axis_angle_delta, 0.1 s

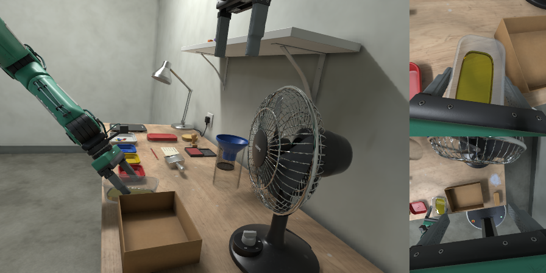R 577 23 449, 0 0 -100, 0 -100 0, 110. L 440 309 51, 63 -24 -74, -34 -94 1, 90. Camera 359 -389 400, 39 89 -25, 92 -37 12

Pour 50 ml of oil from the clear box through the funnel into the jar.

right position: 0.0 0.0 0.0; rotation: 0.67 -0.74 -0.06 0.1
left position: 0.2 0.1 1.3; rotation: 0.98 0.21 -0.01 0.7; gripper: 8.0
